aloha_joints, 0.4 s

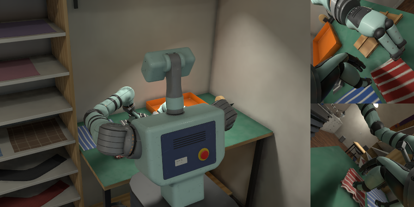R joints 44 47 -39 102 122 -62 -40, 457 -61 83, 0 44 -90, 0 90 44, 30, tips 13 18 104, 18 61 105, 4 60 106. L joints 86 15 -61 58 106 -94 0, 548 -53 82, -3 38 -93, -7 92 38, 30, tips 13 -18 104, 18 -61 106, 3 -60 105. Torso joints 196. Base. Camera -885 624 1013, 78 -44 -44, -48 -87 2
[1.497, 0.254, -1.069, 1.018, 1.844, -1.639, -0.004, 0.38, 0.013, -0.018, 0.104, 0.018, -0.061, 0.106, 0.003, -0.060, 0.105, 0.770, 0.824, -0.674, 1.786, 2.131, -1.077, -0.697, 0.37, 0.013, 0.018, 0.104, 0.018, 0.061, 0.105, 0.004, 0.060, 0.106, 0.196, 0.000, 0.000, 0.000]

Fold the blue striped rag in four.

[1.484, 0.283, -1.064, 1.055, 1.839, -1.625, 0.023, 0.45, 0.013, -0.014, 0.104, 0.018, -0.064, 0.106, 0.003, -0.064, 0.105, 0.771, 0.831, -0.678, 1.800, 2.090, -1.044, -0.661, 0.46, 0.013, 0.014, 0.104, 0.018, 0.065, 0.105, 0.004, 0.064, 0.105, 0.196, 0.000, 0.000, 0.000]
